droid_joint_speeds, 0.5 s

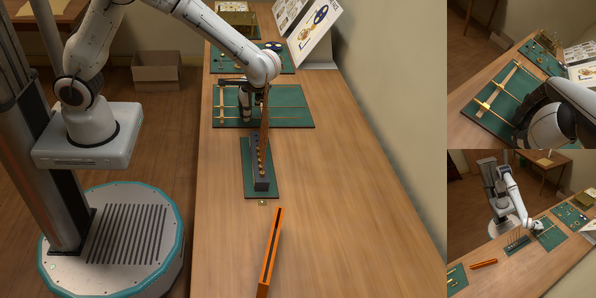R joints 3 26 102 21 75 -140, 573 106 32, 1 0 -100, -5 100 0, 9, tips 21 51 177, 33 82 178, 9 82 178, -14 57 94, -30 55 85. Torso joints 430. Base. Camera 497 -870 743, 0 74 -67, 100 1 1

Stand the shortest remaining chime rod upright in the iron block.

[0.00, 0.01, 0.00, 0.01, -0.01, 0.00, 1.00, 0.000, 0.012, -0.001, -0.001, -0.008, 0.000, 0.002, -0.005, 0.001, 0.000, 0.000, 0.000, 0.000, 0.000, 0.000, 0.000, 0.000, 0.000, 0.000]
